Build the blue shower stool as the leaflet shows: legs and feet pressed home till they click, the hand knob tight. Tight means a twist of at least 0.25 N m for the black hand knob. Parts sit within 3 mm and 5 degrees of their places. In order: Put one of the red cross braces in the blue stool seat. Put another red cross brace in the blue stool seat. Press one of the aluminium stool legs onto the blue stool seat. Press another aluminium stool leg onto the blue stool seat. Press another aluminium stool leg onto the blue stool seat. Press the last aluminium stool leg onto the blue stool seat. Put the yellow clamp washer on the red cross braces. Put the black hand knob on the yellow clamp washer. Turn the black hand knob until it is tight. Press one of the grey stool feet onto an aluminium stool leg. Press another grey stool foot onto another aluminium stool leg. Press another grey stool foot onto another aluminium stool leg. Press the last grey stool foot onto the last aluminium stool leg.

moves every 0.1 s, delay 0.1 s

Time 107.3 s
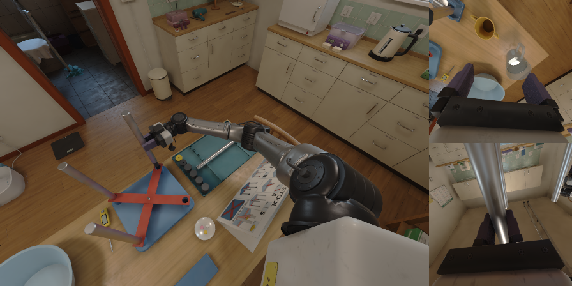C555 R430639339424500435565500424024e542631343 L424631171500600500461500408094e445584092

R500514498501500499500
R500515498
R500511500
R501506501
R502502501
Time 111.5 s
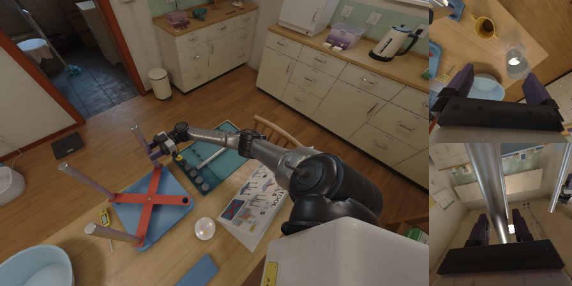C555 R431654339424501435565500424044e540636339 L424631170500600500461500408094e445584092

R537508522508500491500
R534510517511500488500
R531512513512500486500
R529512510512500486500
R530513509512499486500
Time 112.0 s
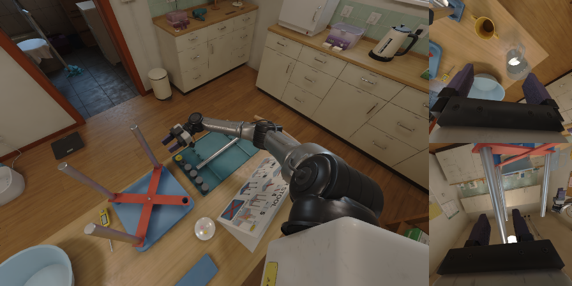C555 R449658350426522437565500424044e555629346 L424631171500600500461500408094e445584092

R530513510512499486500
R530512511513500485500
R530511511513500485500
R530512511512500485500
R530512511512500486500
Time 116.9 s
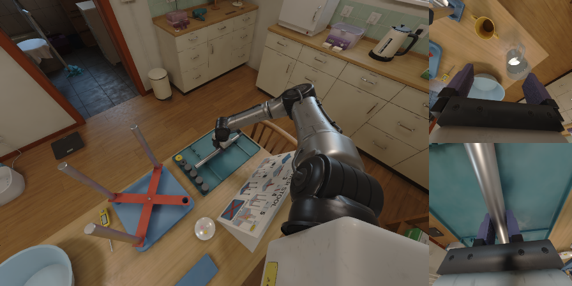C555 R509690366493600494568501426024e578595357 L424631171500600500461500408094e445584092

R479464455487494513500
R480463456486494513500
R480463457485493513500
R481464458485493513500
R482465460485494513500
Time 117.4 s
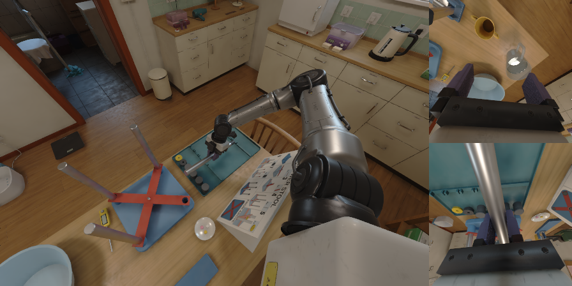C555 R499673345475593472575500433024e580587359 L424631171500600500461500408094e445584092

R483465462484494512500
R484466464484493511500
R484467466484493512500
R485469467484494512500
R485471470484494511500
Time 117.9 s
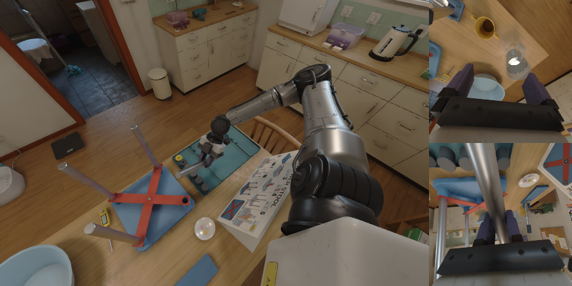C555 R490655325462574445582500443024e581584359 L424630171500600500461500408094e445584092

R485474472483493510500
R484477474483493510500
R484481475483494509500
R484484476483494509500
R484487478483494509500
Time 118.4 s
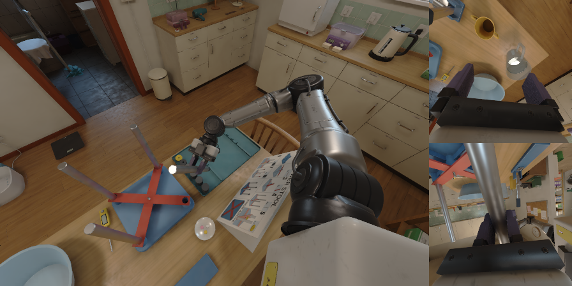C555 R482642311458547422588500452024e578593358 L424630171500600500461500408094e445584092

R483489479483494508500e485537492
R483490480483494507500
R482492482483494507500
R482495484483494507500
R486503488487496505500
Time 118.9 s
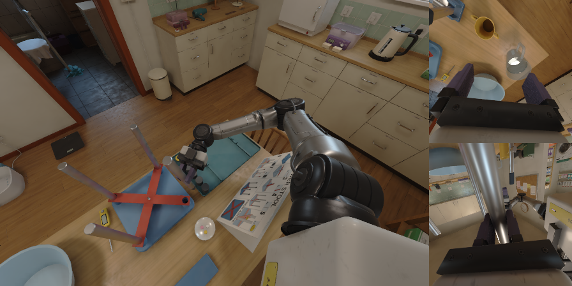C555 R473636299464511407593500464024e568617351 L424631171500600500461500408094e445584092

R492509492492498503500
R497508497497499501500e496517490
Re499511492
hold
R500500500500500500500
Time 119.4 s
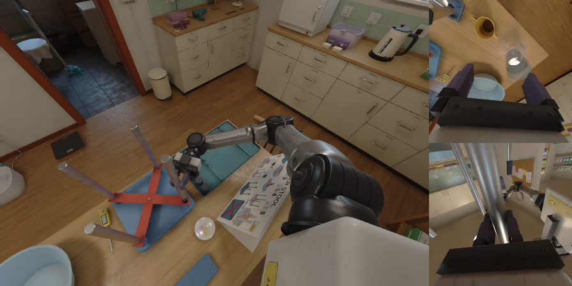C555 R469638296467500406594500467024e565626347 L424631171500600500461500408094e445584092

hold
hold
hold
R499507499
R497513498
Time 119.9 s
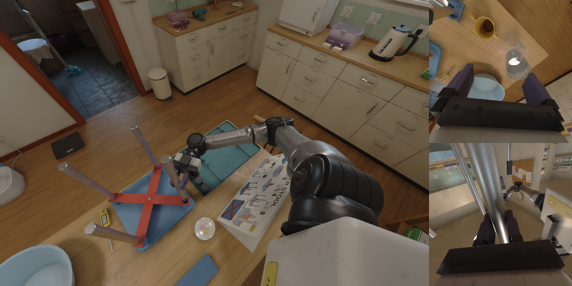C555 R469639296467500406594500467024e565626347 L424631171500600500461500408094e445584092

R498515498
R499513499
R500513500501500499500
R500514500
R500516500
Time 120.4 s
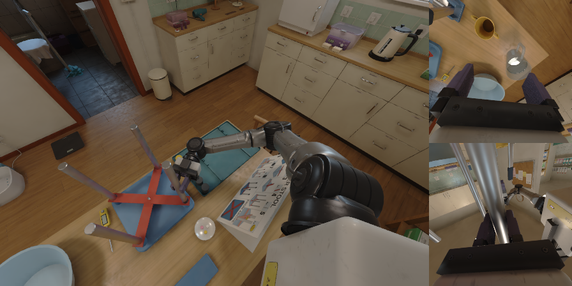C555 R469646296467501406594499467024e564630344 L424631171500600500461500408094e445584092

R500518500
R500517500e497506496
R500515500e497505497
R500512500e498504497
R500509500e498504497
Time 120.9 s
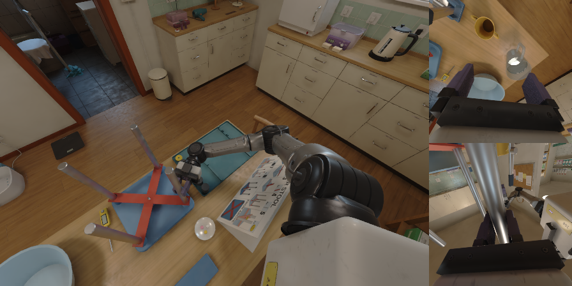C555 R469654296467501406594499467024e563633342 L424631171500600500461500408094e445584092

R501510500e499503498
R501509499
hold
hold
R501504499
R501500499
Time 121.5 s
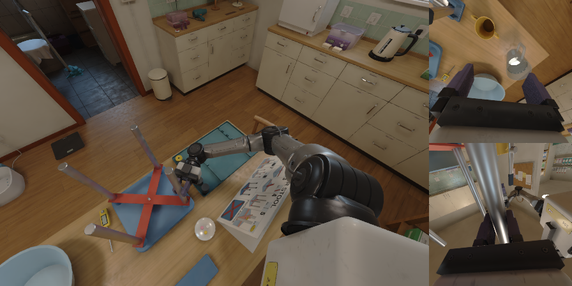C555 R469655296467500405595499467024e563634341 L424631171500600500461500408094e445584092

R501499499
hold
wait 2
R500500501501500499520
hold
hold
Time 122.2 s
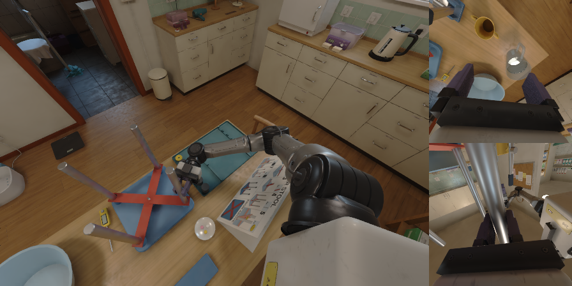C555 R469654296467500406594500467024e563633341 L424631171500600500461500408094e445584092

hold
R500501500
R500501499500500500500
hold
hold
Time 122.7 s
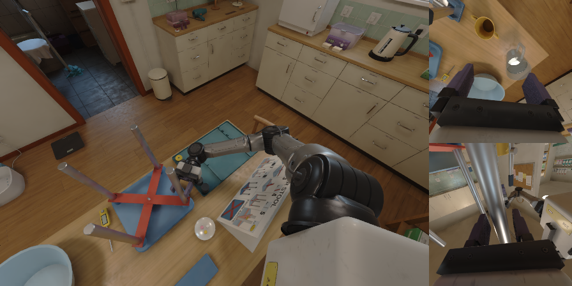C555 R469654296467500406594500467044e563633342 L424631171500600500461500408094e445584092

hold
R506500516
R510500531500501499500
R509502538501505495500e510483511
R504505534502508490500e510483511
R498506527503511487500e511491505
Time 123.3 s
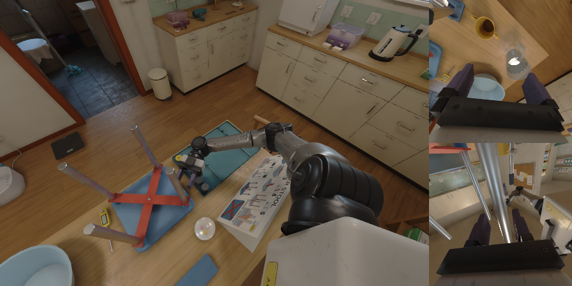C555 R472655306464502407593497464044e566629344 L424631171500600500461500408094e445584092

R495506520503512486500e511495502
R494506516503513486500e509491504
R494507517503513486500e507486508
R494507517503513486500
R495507517503513486500
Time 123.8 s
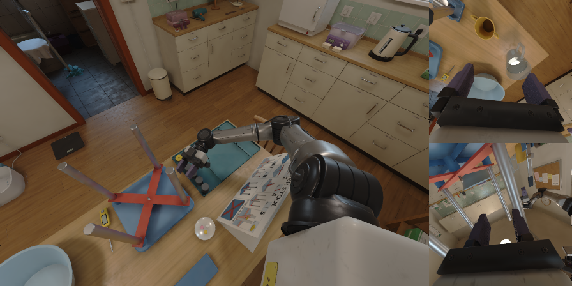C555 R470658317448518417580477445044e571624347 L424631171500600500461500408094e445584092

R495506517503513486500
R495507518503513485500
R495507518503513485500
R495507518503513485500
R495506517503513486500
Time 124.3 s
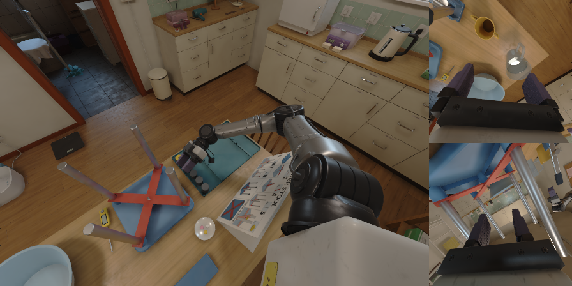C555 R467662328436539434554461425044e572613353 L424630171500600500461500408094e445584092

R495506517503513486500
R496507517503513486500
R496507518503513486500
R497507518503513485500
R497507518503513485500
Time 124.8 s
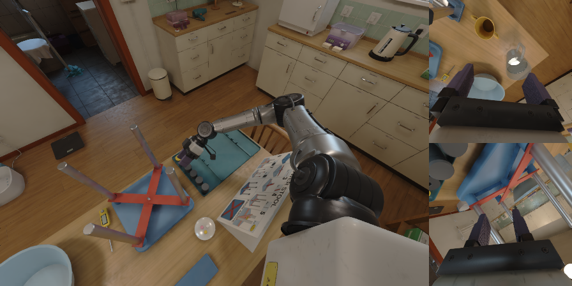C555 R465665336435557450527456415044e570607356 L424630171500600500461500408094e445584092

R497507518503513485500
R497507518503513485500
R497506518503513485500
R497506517503513486500
R497506517502513486500
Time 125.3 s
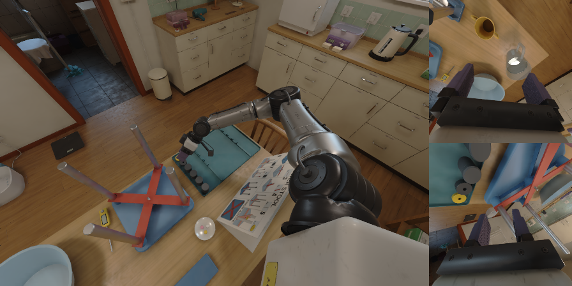C555 R463669345443576468495457410044e565602358 L424630171500600500461500408094e445584092

R497507517502513485500
R497506517503513485500
R498506516503513486500
R498506517503513486500e483501500
R498506517503513485500
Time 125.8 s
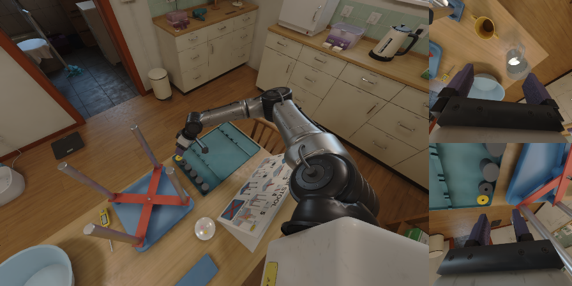C555 R462672354459590483463467413044e558603359 L424630171500600500461500408094e445584092

R498505518503513485500
R499506516503513485500
R499506516503513485500
R497506516503513486500
R492509511503512486500
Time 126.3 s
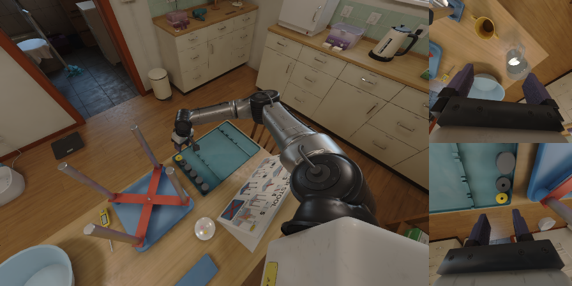C555 R461675363482598495437484424044e547606358 L424631171500600500461500408094e445584092

R486514503503511487494
R479523492502507491500
R478530485501503496484
R486531487
R495526495
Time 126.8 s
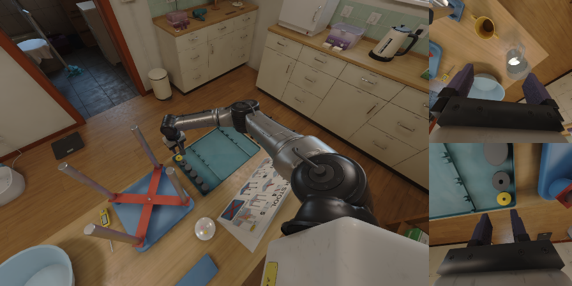C555 R453685363500600499424500434033e530613352 L424631171500600500461500408094e445584092

R500515501
R500506501
R500501500
hold
hold
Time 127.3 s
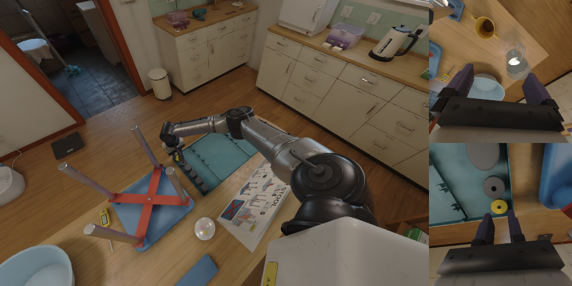C555 R452692362500600500424500434028e527617350 L424631171500600500461500408094e445584092

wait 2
Re498495503
Re496489505
Re494485506
Re494485505
Re494486504
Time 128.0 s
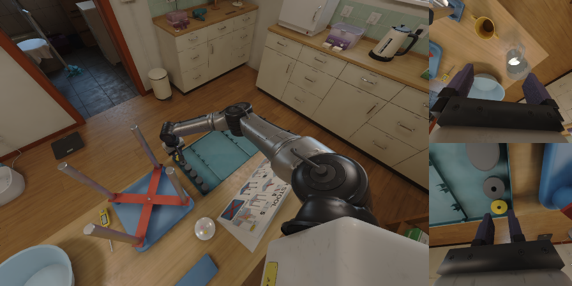C555 R452692362500600500425500434028e526613351 L424631171500600500461500408094e445584092

Re493486504
hold
hold
hold
R501510500
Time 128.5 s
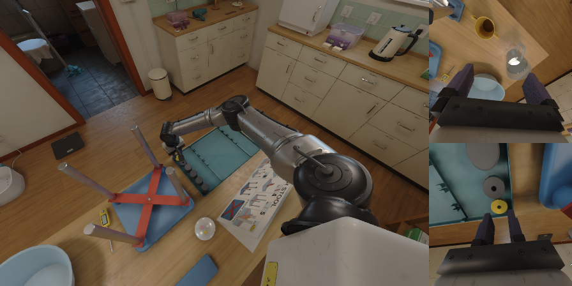C555 R452692362500600500424500434028e524608353 L424631171500600500461500408094e445584092

R502519501
R502522500
R501518500
R500513501
R501510501
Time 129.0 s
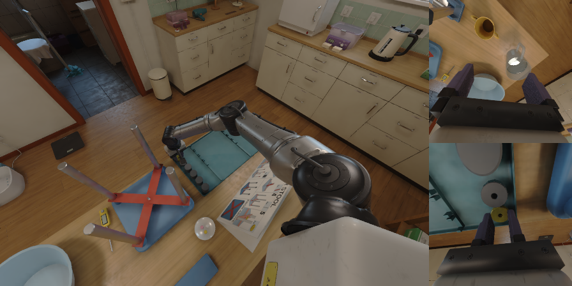C555 R452700362500600500424500435028e522612350 L424631171500600500461500408094e445584092

R503506502e498500500
R504502503
R505502503
R505502502
hold
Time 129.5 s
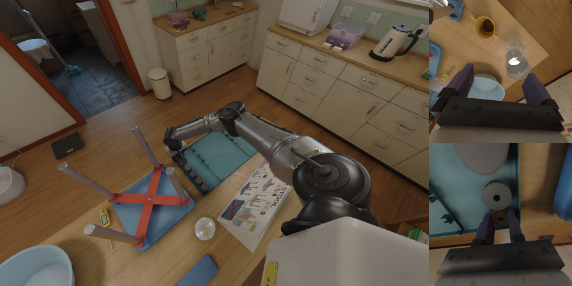C555 R453702363500600500425500434028e522612350 L424631171500600500461500408094e445584092

hold
R502498500
R501495500500500500516
R500495500
hold
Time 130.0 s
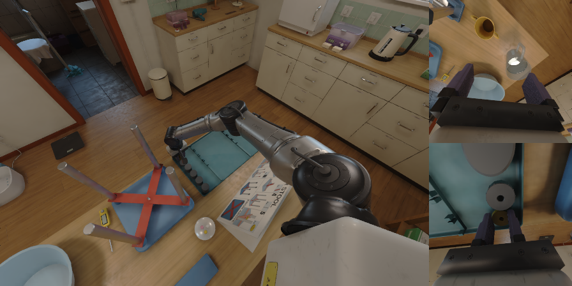C555 R454701363500600500425500434028e522612351 L424631171500600500461500408094e445584092

hold
hold
hold
hold
hold
R499506500
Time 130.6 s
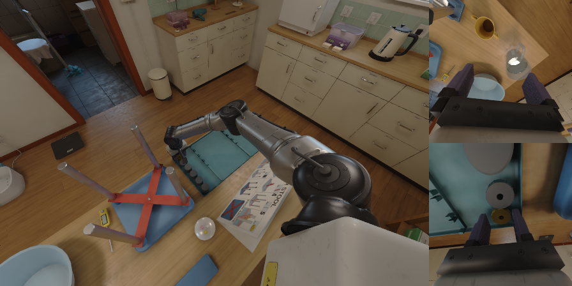C555 R454701363500600500425500434044e523611351 L424631171500600500461500408094e445584092

R499511500500500500483
R499509499
R500504500
hold
hold
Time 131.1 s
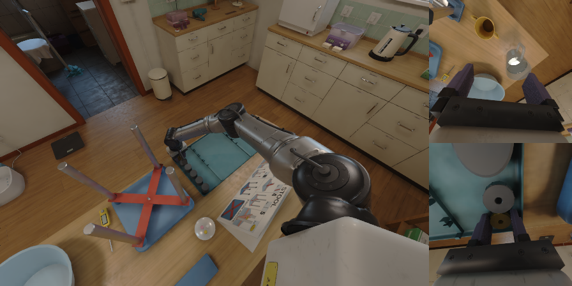C555 R454704363500600500424500434037e521613349 L424631171500600500461500408094e445584092

hold
hold
R500484500
R500467500
R500454501
R500450501
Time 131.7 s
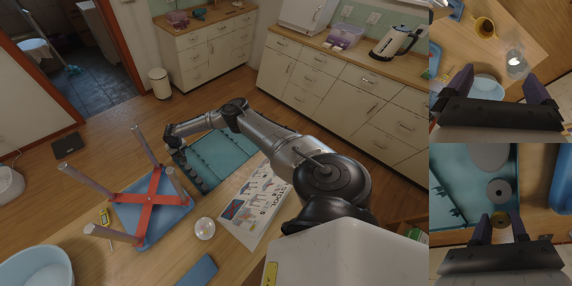C555 R454695363499600500425500434037e524610352 L424631171500600500461500408094e445584092

R500449499500499499500e512473513
R501450497500496499500e511473512
R504458493500490500500
R507469489499485500500
R508484486499482499500
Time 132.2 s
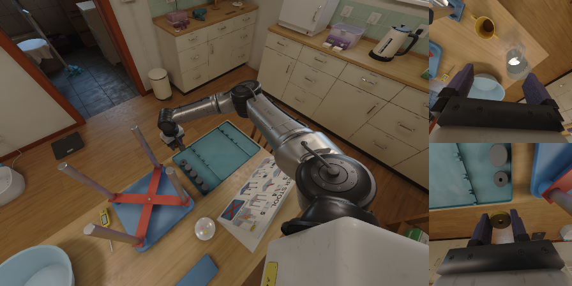C555 R455670361499600501431500427037e531597358 L424630171500600500461500408094e445584092

R506495486500481499500
R507500485500480500500
R508501486500480500500
R508500486500480500500
R507500486499481500500
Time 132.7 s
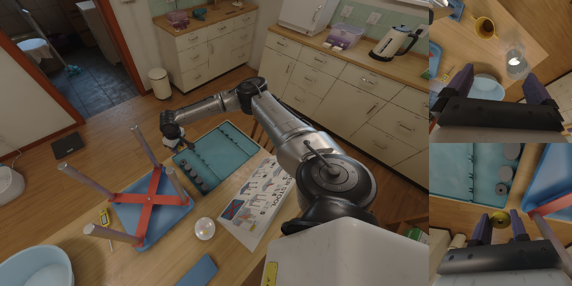C555 R459668354500600501461500408037e535595360 L424630171500600500461500408094e445584092

R508500486499481500500
R508501486500481500500
R508500486500480500500e503497501
R507500485500480499500e502496501
R507499486500481500500e502496501
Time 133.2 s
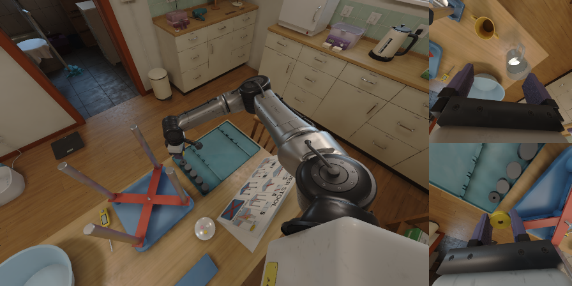C555 R463668346500600500499500400037e538594361 L424631171500600500461500408094e445584092

R507500486500481500500
R507500486500480500500
R506500484500480500500
R499500478500481500500
R490500470500482500500
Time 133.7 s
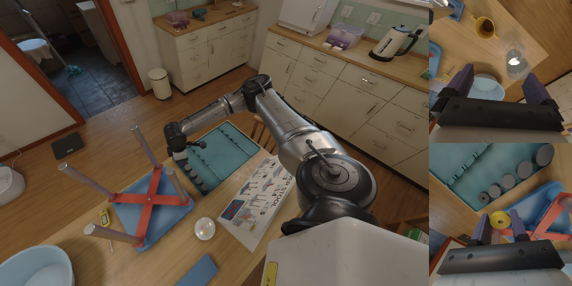C555 R466668337500600500534500406037e539594361 L424631171500600500461500408094e445584092

R476500463500487500500
R465500460500493500500
R459500460500497500500e453509484
R459500461e452507481
R460500463
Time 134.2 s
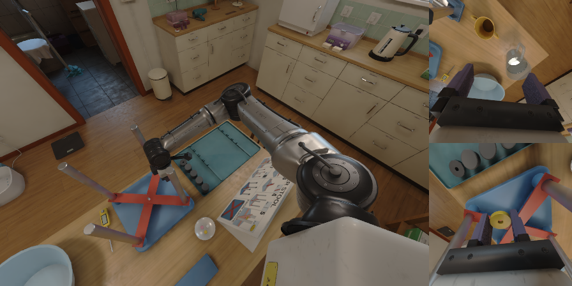C555 R451668319500600500547500411037e523598356 L424631171500600500461500408094e445584092

R463500465
R469499471
R476500478
R482503483
R485506486
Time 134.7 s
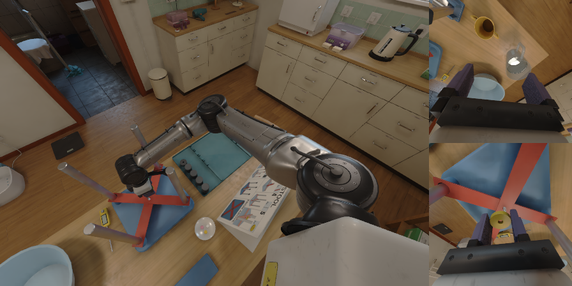C555 R433669303500600500546500411037e501602344 L424631171500600500461500408094e445584092

R491510491
R496511496
R500509499
hold
hold
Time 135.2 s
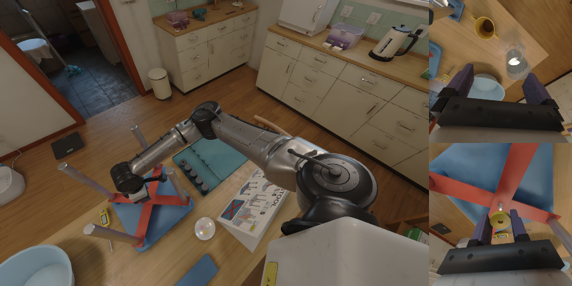C555 R431673301500600500546500411037e498604341 L424631171500600500461500408094e445584092

hold
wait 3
R499509500
R498518500
R499521499e496507494
R499517499
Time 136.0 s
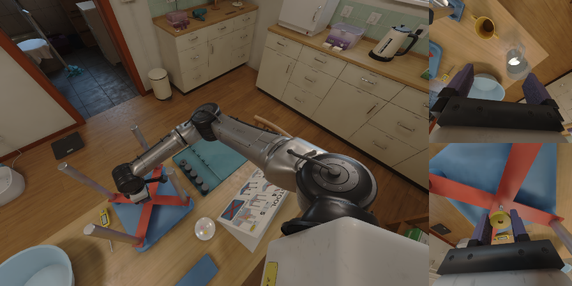C555 R430676301500600500546500411037e498606340 L424631171500600500461500408094e445584092

R499513500499499500500
R501513500
R501512500500500500500
R500512500
R500507500
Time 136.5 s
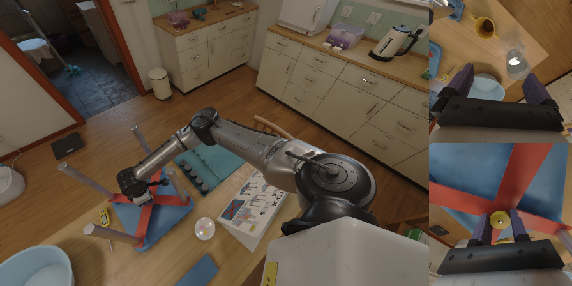C555 R430684301500600499547499412037e497609338 L424631171500600500461500408094e445584092

hold
hold
R500500500500500500511
hold
hold
hold
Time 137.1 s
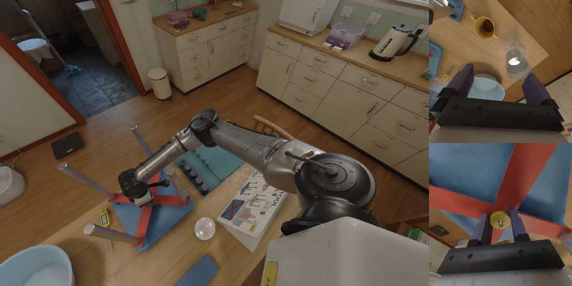C555 R430686301500600500547500412042e497610337 L424631171500600500461500408094e445584092

hold
hold
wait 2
R501484501
R505470504
R517472517
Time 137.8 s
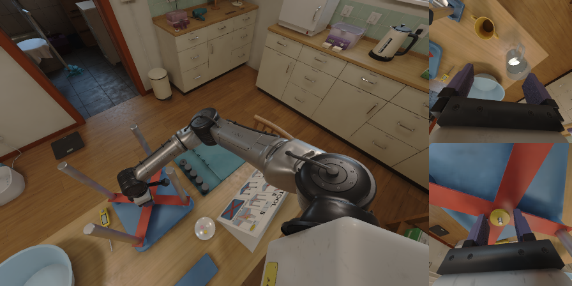C555 R431681301500600500547500412048e498609338 L424630170500600500461500408094e445584092

R531484530
R540494537e540487530
R542498538
R541500539500502499500
R539501539500504499500
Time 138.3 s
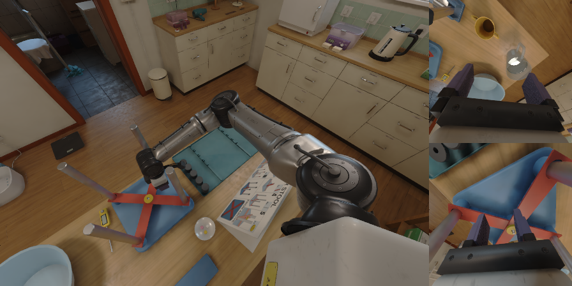C555 R448675317500600500547500412048e514602351 L424630171500600500461500408094e445584092

R529501534500510500500
R516501528500516500500
R506501522500520500500
R502501519500520500500
R501501518500520500500
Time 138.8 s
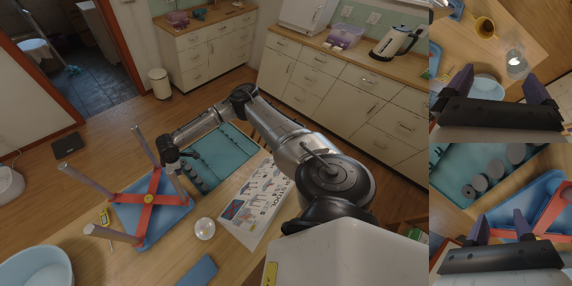C555 R459675332500600500523500403048e530599358 L424630171500600500461500408094e445584092

R500500517500520500500e503498501
R500500517500520500500e503495502
R501501517500519500500e502498501
R501501518500519500500
R501501517500520500500
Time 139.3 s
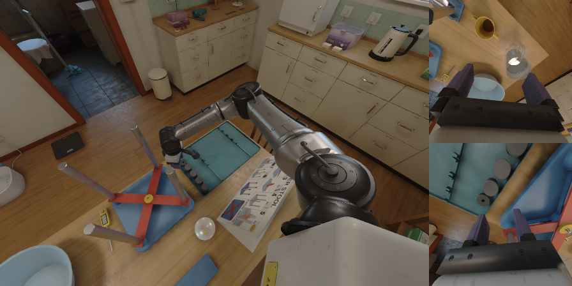C555 R459676341500600500488500401048e532598358 L424631171500600500461500408094e445584092

R501501517501520500500
R501501517501520500500
R501503517500519500500
R501507515500518500500
R501521512500514500500
